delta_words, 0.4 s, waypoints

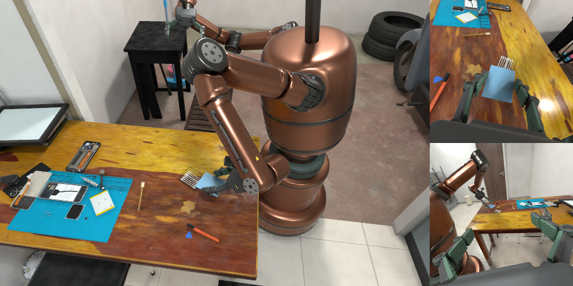R -139 550 1175, -1 27 -96, -99 -13 -3, 138. L -7 769 548, -62 70 35, 49 0 87, 73. Camera 842, 0 72 69, 100 0 0

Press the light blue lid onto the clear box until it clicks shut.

R right 0 L left 22 down 8 away 16 cw 7 close 11
